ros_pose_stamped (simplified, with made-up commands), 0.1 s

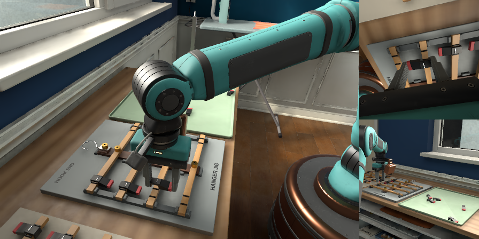R 802 411 67, 0 0 -100, 100 -9 0, 49. Base. Camera 738 764 467, 7 -83 -55, -99 -12 4
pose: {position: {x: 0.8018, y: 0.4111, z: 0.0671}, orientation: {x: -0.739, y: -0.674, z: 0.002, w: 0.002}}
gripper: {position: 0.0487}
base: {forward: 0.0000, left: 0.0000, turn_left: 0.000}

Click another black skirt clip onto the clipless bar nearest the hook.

pose: {position: {x: 0.8044, y: 0.4180, z: 0.0559}, orientation: {x: -0.748, y: -0.664, z: 0.000, w: 0.001}}
gripper: {position: 0.0388}
